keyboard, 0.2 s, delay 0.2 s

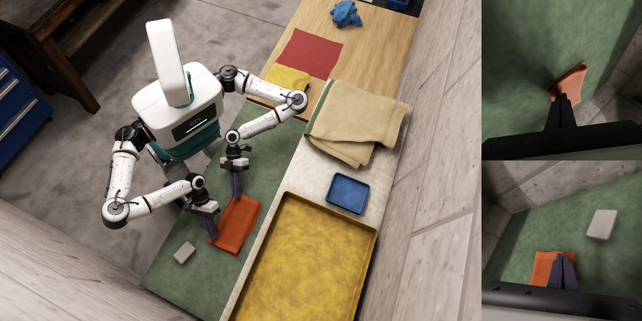R -123 1254 261, 24 71 -66, -78 54 30, 3. L -32 1254 441, 4 61 -79, 75 -54 -37, 3. Base. Camera 1298, -1 90 44, 100 1 0

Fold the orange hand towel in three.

R> d5 r4 s2 z23 L> d5 r4 s2 z27
